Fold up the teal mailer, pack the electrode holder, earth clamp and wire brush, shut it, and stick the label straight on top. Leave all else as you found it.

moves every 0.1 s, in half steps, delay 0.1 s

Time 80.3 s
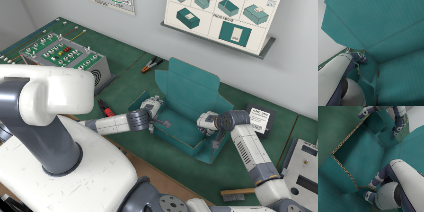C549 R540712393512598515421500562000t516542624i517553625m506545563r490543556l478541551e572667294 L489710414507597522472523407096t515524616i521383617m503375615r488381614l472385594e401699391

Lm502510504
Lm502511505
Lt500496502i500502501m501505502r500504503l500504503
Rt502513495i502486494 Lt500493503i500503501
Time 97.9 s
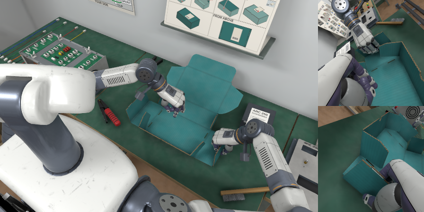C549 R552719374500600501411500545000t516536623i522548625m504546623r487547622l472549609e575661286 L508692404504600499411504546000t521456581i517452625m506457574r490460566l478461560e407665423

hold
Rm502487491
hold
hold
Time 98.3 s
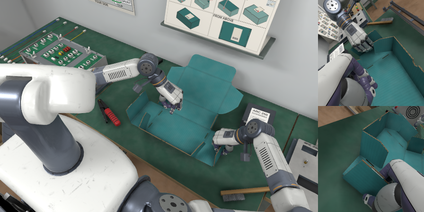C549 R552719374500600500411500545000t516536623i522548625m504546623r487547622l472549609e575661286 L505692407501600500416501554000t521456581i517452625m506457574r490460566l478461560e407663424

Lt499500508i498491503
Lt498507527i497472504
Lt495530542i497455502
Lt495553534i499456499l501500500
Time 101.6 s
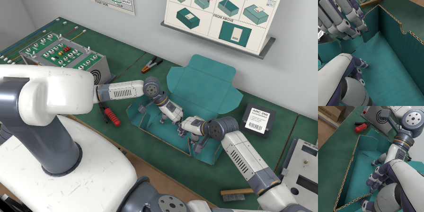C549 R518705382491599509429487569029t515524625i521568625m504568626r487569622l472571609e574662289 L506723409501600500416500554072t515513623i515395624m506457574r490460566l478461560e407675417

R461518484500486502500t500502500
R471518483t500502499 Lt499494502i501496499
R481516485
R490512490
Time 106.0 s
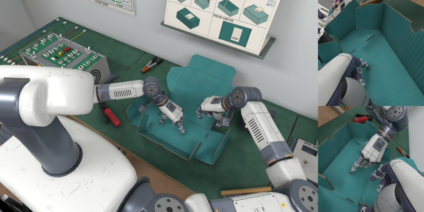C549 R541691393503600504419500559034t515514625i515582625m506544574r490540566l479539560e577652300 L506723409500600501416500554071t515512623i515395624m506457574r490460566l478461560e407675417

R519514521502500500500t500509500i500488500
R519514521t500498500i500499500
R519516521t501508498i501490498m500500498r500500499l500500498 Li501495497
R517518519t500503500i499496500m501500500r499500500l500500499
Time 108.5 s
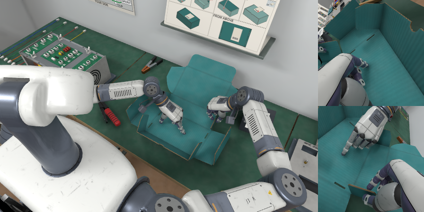C549 R551705405505600505420501560000t515536625i516559625m506544574r490540566l478539560e572658310 L506723409500600501416499554072t515512623i515393623m506457574r490460566l478461560e407675417

Rt500506500i500495500 Lt499494501
Ri500495500
Rt501507498i501494498 Lt499494501
R502506502t502517493i503484493m500500497r500500497l501500498 Lt499494501i500492496
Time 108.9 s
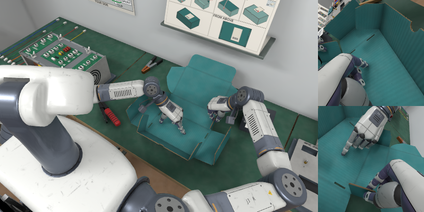C549 R551705405505600505420501560000t515540625i516555626m506544574r490540566l478539560e572658310 L506723409500600501416499554073t515513623i515393623m506457574r490460566l478461560e407675417

Rt503527487i505475487
Rt503529485i505473485m500500497r500500497l501500497 Lt499495501
Rt503528486i505473486m500500497r500500497
Rm500500497r500500497l501500498
Rm500500497r500500497l501500498
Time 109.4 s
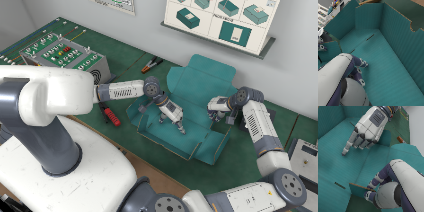C549 R551705405505600505420501560000t515542624i517554625m506544571r490540563l479540557e572658310 L506723409500600501416499554072t515512623i515392623m506457574r490460566l478461560e407675417

Rm500500497r500500497l500500498
Li501493496
R500504502500500500500t504528487m500500497r500501497l500500498
R494502498502500500500
R485504489504500500500m500500497l500501498 Li501493496
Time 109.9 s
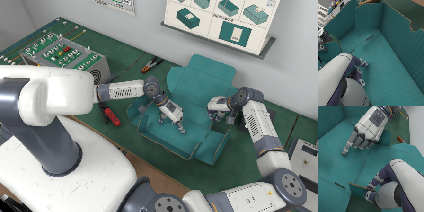C549 R551705405505600505420500560000t515542624i517554625m506544566r490540559l479540554e572658310 L506723409500600501416499554072t515512623i515392623m506457574r490460566l478461560e407675417

R481504481504500498500 Li501494496
R477508473504500496500m500501498r499501499l500501499
R474514467506500496500e510500459 Li500494497
R476520465506500496500
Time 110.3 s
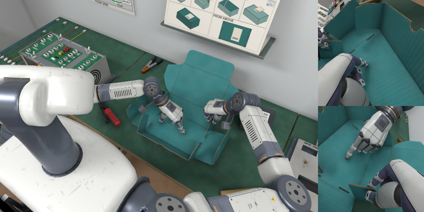C549 R546706401507599509420500560000t515543624i517554625m506544563r490541557l478541552e573659305 L506723409500600501416499554072t515512623i516392623m506457574r490460566l478461560e407675417

R476526465506500496500r500501499l500501499
R479532469506500498500
R481532473504500498500 L498518498
R489524484502498498500 L494480496498498500500
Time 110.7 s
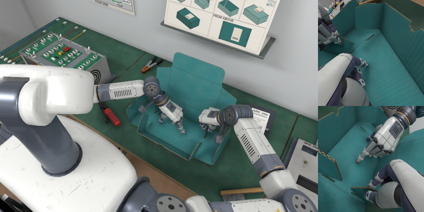C549 R542710394511598515420500560000t515543624i517554625m506545563r490542556l478542551e575660296 L506723409500600501416499554072t515512623i515392623m506457574r490460566l478461560e407675417

R496512494 L486436495498494498500
L478408499498482494500t500501500i500499499
L468414501496470494500t501504500i500503501
L466430504496466494500i500503501
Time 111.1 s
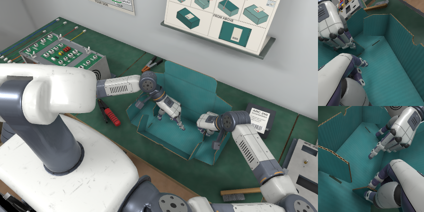C549 R540712392512598516420500560000t515543624i517554625m506545563r490542556l478542551e575661293 L503712409501600500413501548069t514508623i515391622m506457574r490460566l478461560e402672419

L468444503498464494500
R500506500 L472456501498462494500e452484502
L474462499500462494500i500497499
L478470499502464494500
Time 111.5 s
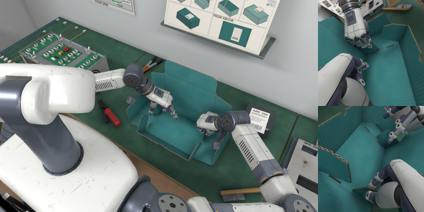C549 R540712392512598516420500560000t515543624i517554625m506545563r490542556l478542551e575661293 L497699409506600499403506523070t515512623i515397625m506457574r490460566l478461560e391668420

L480478497502462492500
L482486495502462492500
L484492495502464494500
L486496493504464494500
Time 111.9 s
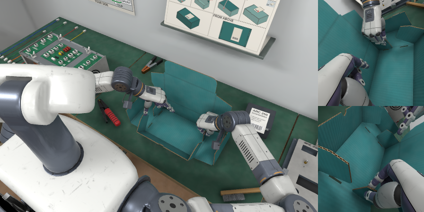C549 R540712392512598516420500560000t515543624i517554625m506545563r490542556l478542551e575661293 L492693409511599503401511495070t515512623i515396624m506457574r490460566l478461560e384668418

L486498491504462494500
L488500491504462494500
L490504492506464494500
L490504490506464494500
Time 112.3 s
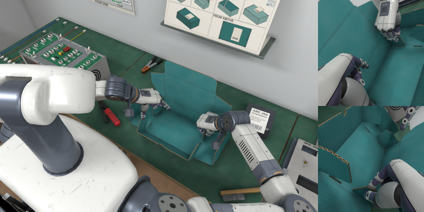C549 R540712392512598516420500560000t515543624i517554625m506545563r490542556l478542551e575661293 L489692407515599509406517469070t515512623i515396624m506457574r490460566l478461560e382673415

L488504491506464494500
L490504490506462494500
L490506490504462494500
L490504490504464494500
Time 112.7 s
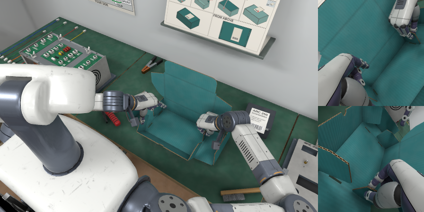C549 R540712392512598516420500560000t515543624i517554625m506545563r490542556l478542551e575661293 L487693405516597517419523445070t515512623i515396624m506457574r490460566l478461560e385680410

L490504490506464496500
L490504490506462496500
L490504490506462494500e539530478
L490504490506464494500
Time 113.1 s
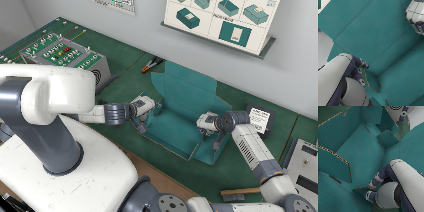C549 R540712392512598516420500560000t515543624i517554625m506545563r490542556l478542551e575661293 L484694404515596524438528426070t515512623i515396624m506457574r490460566l478461560e391688404

L490504490506464494500
Rt505527487r500501500 L492506490504462494500
L492504492504464496500e540538452
L494504494504478498500e524528461
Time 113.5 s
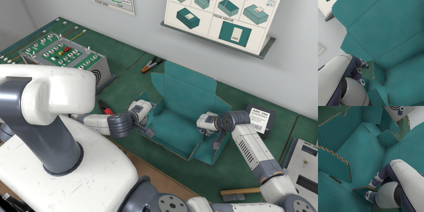C549 R540712392512598516420500560000t515542624i517554625m506545563r490542556l478542551e575661293 L482694402513594531463534414070t515512623i515396624m506457574r490460566l478461560e399694399

L498502498502492500500
hold
hold
hold
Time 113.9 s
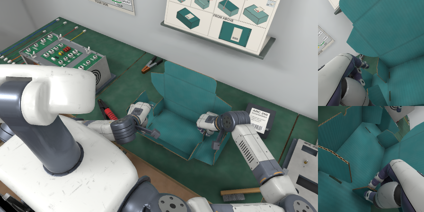C549 R540712392512598516420500560000t515542624i517554625m506545563r490543556l478542551e575661293 L481695401511593534472536411070t515512623i515396624m506457574r490460566l478461560e402698394

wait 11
Lt500504499i501494498m499498506r500500502
Lt500512494i502487493m498486525r499499514l501501507
Lt500518489i504481489m497450540r497473543l499490532
Lt499519487i505478485m498428531r494432544l494454544
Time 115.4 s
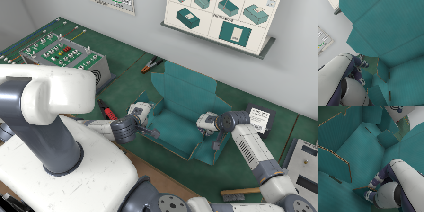C549 R540712392512598516420500560000t515542624i517554625m506545563r490543556l478542551e575661293 L481695401511593534471536411078t515516622i516391622m506455582r490460569l479462561e402698394

Lt500514488i504485488m499431510r498414524l490418520
Lt504508492i502491491m501459495r500433498l489425496
Lt501503496i501497495m501481494l497457482
Lt499501499i500499498m500491497r501490494l501488490
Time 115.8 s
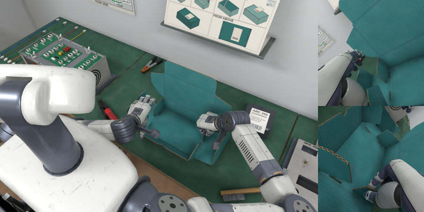C549 R540712392512598516420500560000t515542624i517554625m506545563r490543556l478542551e575661293 L481695401511593534471536411096t516536608i521371609m504379612r486379611l469390597e402698394

L500506500t498495505i500507506m500504506r500504504l504503503
L500526502500496500500t499488510i500512510m500510509r500510508l502504504e485514475
L500548504500494500500t500492506i500503501m500502500r500506505l501502502e474526453
Rt506527487i505472485 L500556506498494500500t500499501i500506504m500505503r500504503l500503502e474528447
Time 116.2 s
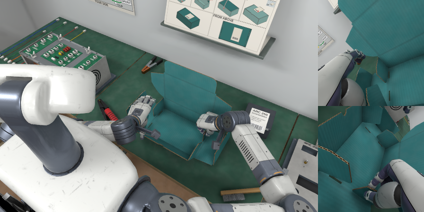C549 R540712392512598516420500560000t515542624i517554625m506545563r490543556l478542551e575661293 L481697402510593534472536411096t515532611i521376612m504377615r487375610l471382591e401699392

L505550512498494500500t500501500i500503502r500503502e482522457
L513532521496496500500t499500500i500503503m500504504l500501501e499510480
L521514531494498502500t500497502i500503502m500502502
L524504537492500502500t500496502
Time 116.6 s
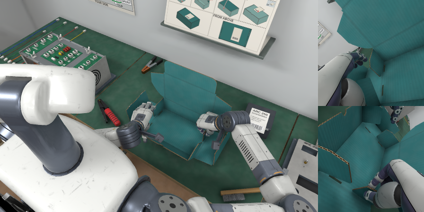C549 R540712392512598516420500560000t515542624i517554625m506545563r490543556l478542551e575661293 L482707404509594533476534409096t515529614i521381616m504381617r487381614l472387596e398703384

L524504537490500502500t501495503i500504502m500502501r500505504l500504503
L524508537488500503500m500502500
L522510533486500503500i500499500m500500499r500499499l500499499
L513512519i500498499m500499499l500497497
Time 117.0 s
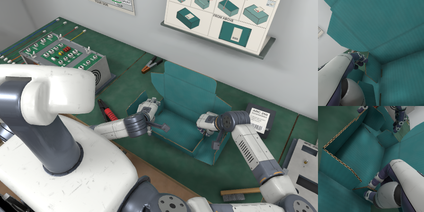C549 R540712392512598516420500560000t515542624i517554625m506545563r490543556l478542551e574661293 L487708411506597525475526407096t515525616i521384618m504383618r487385617l472390598e402702386

L502512506498500500500m500499500r500496497l500496497
L498514498500500500500l499497497
L498514498
L498518498498500502500l499497497
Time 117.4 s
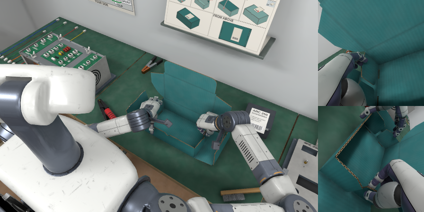C549 R540712392512598516420500560000t515542624i517554625m506545563r490543556l478542551e575661293 L488710413506598521475522406096t515524616i521382617m504381617r487381614l473388597e403702386

L498520498t500500499
Lt500501499
Lm502505503
Lm502507504
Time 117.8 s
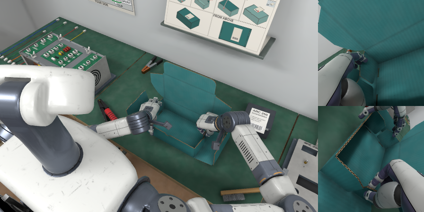C549 R540713392512598516420500560000t515542624i517554625m506545563r490543556l478542551e574661294 L488711413506597523475523406096t515524616i521382617m502377616r487381614l472388597e402703386

Lt500499501m502503502r500504503l500501500
Rt504520492i503480491 L500514502t500495503i500502501m502503501
Rt501506498i501494498 L500516502t500494503i500503501
R502496502t500499500i500501500 L500516502
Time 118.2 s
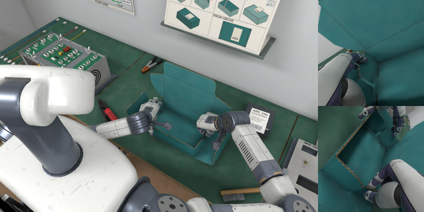C549 R540713392512598516420500560000t516542624i518554626m506545563r490543556l478542551e574661294 L488711413506597523475524406096t515523617i521383617m502377615r487384617l473391599e402703386

R504470500496500502500t500497500i499503500 L500516502t500496502l499497498
R508442496494502506500t500494500i499505500m500500501
R509424486493500512500t500482499i498516499m500500502r500500503l500500503
R507422474491500518500i498514499m500499507r500499504l500499504
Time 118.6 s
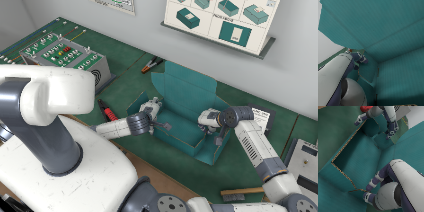C549 R541704391509599513420499560000t515538625i517558626m506545563r490543556l478542551e576659293 L488712413506597523475524406096t514519619i521385618m503374613r487385617l472389598e402703385

R508418464489500525500t500489500i499509500m500499504r500498507l501498506 L502514502t501499500
R508426464491498524500m500499507l501499503e513470473
R505456478495498516500m500500505r500500503
Ri500499500m500500505r500500502l500500502
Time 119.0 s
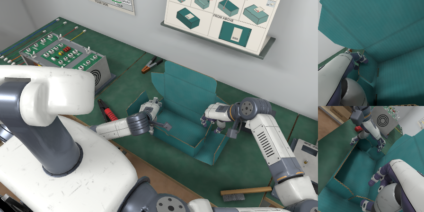C549 R541688383493599508421490560018t515524625i515570626m506543570r490541563l479540557e578653289 L488712413506597523475524406096t514518619i521385618m503374613r487385617l472388597e402703385

R500502504r500500502
R502502504m500500502
hold
Rr500499501l500499501
hold
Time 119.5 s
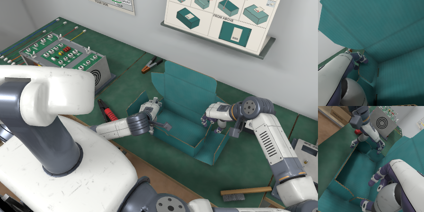C549 R541687382492599507421489560018t515524625i515570626m506543574r490541565l478540558e579652288 L488712413506597524475524406096t514518619i521385618m503374613r487385617l472388597e402703385

Rr500499501
R500502502
Rl501500500
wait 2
Rt500499500i500502500m500500501
Rt499491501i500511502m499499511r500500503l500500502
Rt499478501i500524501m498513534r499503528l502496514
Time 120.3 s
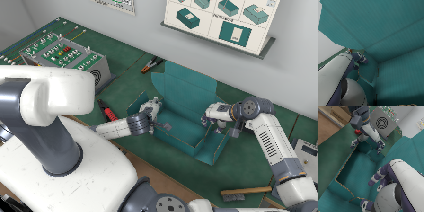C549 R541687382492599507421489560018t515524625i515570626m506543574r490540566l479539559e579652288 L488712413506597524475524406096t514518619i521385618m503374613r487385617l472388597e402703385

Rt500469499i504529499m497543547r496530552l498512540
Rt501472497i505524497m499555538r496555551l493544547
Ri505514497m500546518r496564528l491563529
Rm500528503r501537506l495551506
